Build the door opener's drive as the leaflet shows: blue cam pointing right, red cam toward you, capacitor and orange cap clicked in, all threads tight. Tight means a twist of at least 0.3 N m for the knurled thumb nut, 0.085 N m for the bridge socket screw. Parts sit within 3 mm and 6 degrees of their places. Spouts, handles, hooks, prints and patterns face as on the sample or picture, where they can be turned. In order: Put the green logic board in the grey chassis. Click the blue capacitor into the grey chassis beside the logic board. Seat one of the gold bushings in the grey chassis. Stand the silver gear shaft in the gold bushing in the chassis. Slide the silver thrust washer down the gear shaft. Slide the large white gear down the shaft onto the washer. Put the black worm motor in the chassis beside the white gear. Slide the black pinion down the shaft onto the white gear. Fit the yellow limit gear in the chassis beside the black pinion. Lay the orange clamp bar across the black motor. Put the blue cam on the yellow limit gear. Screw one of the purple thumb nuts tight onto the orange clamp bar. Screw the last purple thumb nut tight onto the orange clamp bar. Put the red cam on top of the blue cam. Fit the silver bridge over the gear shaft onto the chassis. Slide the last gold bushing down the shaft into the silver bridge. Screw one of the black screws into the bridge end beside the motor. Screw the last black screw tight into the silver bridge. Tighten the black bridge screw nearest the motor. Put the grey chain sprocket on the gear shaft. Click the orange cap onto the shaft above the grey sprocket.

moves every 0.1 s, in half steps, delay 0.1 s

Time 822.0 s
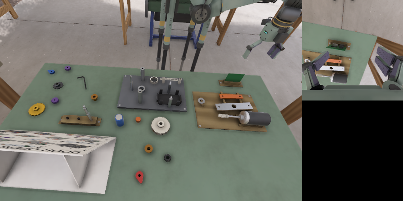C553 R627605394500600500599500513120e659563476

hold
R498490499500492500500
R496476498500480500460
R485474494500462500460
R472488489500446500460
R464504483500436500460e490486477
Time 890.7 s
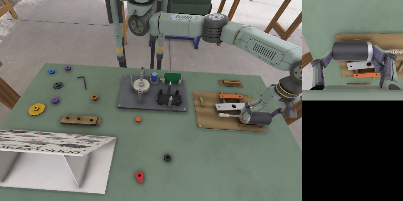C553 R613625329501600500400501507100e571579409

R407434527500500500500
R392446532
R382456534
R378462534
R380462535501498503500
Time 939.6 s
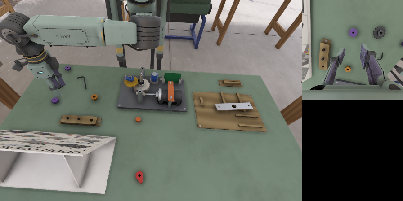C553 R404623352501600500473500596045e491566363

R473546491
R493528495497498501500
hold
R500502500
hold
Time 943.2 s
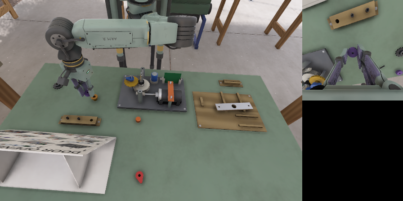C553 R446620349499600499402499521026e535565376

R616474496501430498500e583482571
R616474497501430498500e578508562
R616474497501430498500e573510564
R616474497500432500500e566498572
R616474497500432500500e558486580
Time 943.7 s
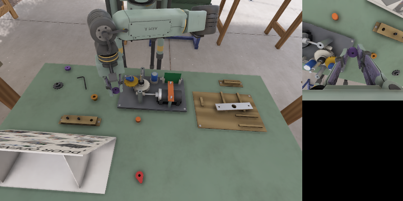C553 R476613347500600499408500460026e556564394

R614474497500432500500e548484578
R612476496501432498500e538482576
R614476497501432498500e533482574
R616478497501432498500
R614484497501432498500
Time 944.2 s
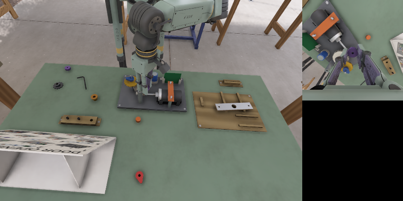C553 R506606346500600499448499414026e567560414

R600508498501436498500
R582532499498442499500
R548544498498460499500
R520542499500476500500
R503526499
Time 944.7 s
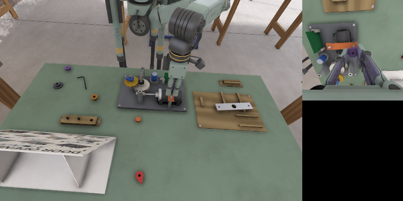C553 R526611345500600499494499400026e571560423

hold
hold
hold
R498500499
R497502497
R497504497
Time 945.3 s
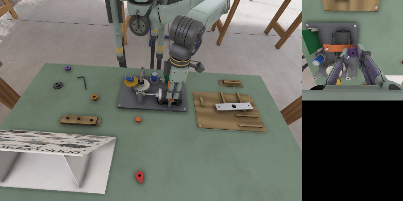C553 R526614345501600500496500400026e571560423

R499506497
R500510500
R500510500
R500510500
R500512500
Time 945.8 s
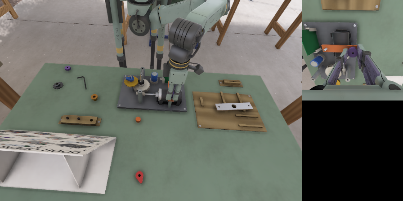C553 R526615345501600500496500400026e571561423

R500510500
hold
hold
R498502499500546500500
R498502499501594498500e512540487
